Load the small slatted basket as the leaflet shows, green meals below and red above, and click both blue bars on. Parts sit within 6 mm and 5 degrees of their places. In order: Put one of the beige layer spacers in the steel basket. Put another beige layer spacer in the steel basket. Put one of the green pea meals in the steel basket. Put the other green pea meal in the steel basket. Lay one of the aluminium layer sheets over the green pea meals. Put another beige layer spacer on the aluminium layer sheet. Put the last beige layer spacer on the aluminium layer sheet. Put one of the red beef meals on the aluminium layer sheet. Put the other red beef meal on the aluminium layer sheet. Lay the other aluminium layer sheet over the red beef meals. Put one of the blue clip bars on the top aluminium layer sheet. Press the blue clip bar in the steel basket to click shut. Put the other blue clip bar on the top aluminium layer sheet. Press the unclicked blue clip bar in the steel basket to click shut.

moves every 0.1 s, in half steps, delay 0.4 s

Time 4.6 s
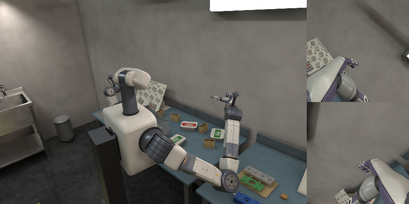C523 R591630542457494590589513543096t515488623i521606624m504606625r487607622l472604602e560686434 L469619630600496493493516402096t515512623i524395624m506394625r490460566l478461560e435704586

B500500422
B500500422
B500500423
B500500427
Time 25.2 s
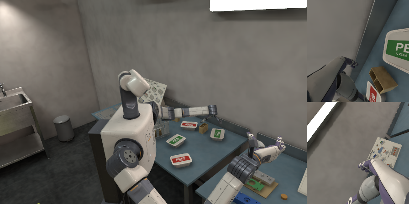C523 R599630438525494597596513476096t515488623i521606624m504606625r487607622l472604602e506686374 L588719641454574548428500430096t515511623i524396625m507395625r490459566l479461559e510678598

hold
L500502500
hold
hold
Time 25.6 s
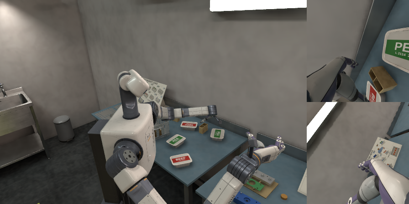C523 R599630438525494597596513476096t515488623i521606624m504606625r487607622l472604602e506686374 L588719641454574548428500431096t515511623i524396625m507395625r490459566l479461559e510678598

hold
L494524505
L488550511500498500500
L486566512
L491564510
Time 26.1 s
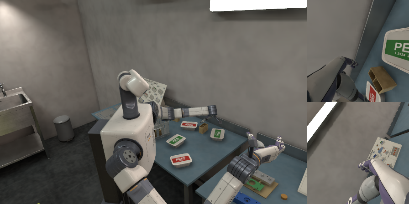C523 R599630438525494597596513476096t515488623i521606624m504606625r487607622l472604602e506686374 L588720641454575548428500431096t515511623i524396625m507395625r490459566l479461559e510678597

L496558505
L500550500
L501528498
hold
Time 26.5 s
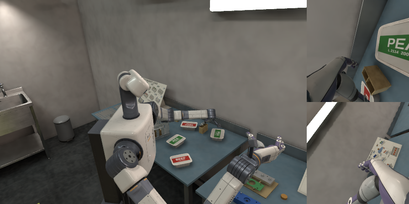C523 R599630438525494597596513476096t515488623i521606624m504606625r487607622l472604602e506686374 L586730643453574548429500430096t515511623i524396625m507395625r490459566l479461559e509682595

hold
L499500502t500495501i500507501m500506500
Lt500489501i500514501m500512500
Lt500486500i500513500m500512500
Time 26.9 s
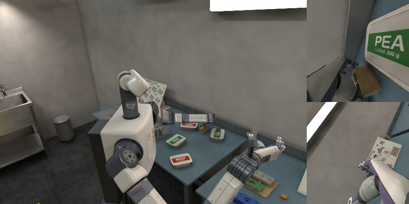C523 R599630438525494597596513476096t515488623i521606624m504606625r487607622l472604602e506686374 L586737643453575548428500430096t515511623i524396625m507395625r490459566l479461559e510684593

Lt500489500i500510500m500512500
Lt500499500i500499500m500502500
Lt500496501i500502500m500502500r500500499
Lt500487502i499505501m500504500r500500497l500500497
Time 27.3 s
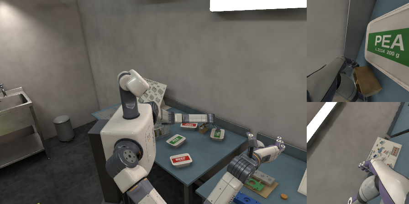C523 R599630438525494597596513476096t515488623i521606624m504606625r487607622l472604602e506686374 L586737643453575548428500430079t515501625i524408626m506406625r490459566l479461559e510684593

Lt500482502i499508501m500507500l501500497
Lt500484501i499508501r500500497
Lt501484500i500511500m500509499r500500497l501499498
Ll500500498
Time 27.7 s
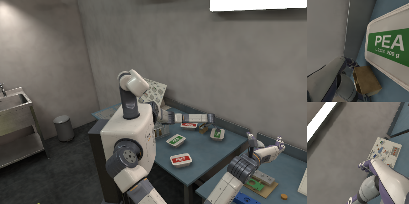C523 R599630438525494597596513476096t515488623i521606624m504606625r487607622l472604602e506686374 L586737643453575548428500430077t515500624i524408625m506408625r490459566l479461559e510684593

Lr500500497l500500498
Lt501483500r500500497l500500498
hold
Li499509500r500499497l500499498
hold
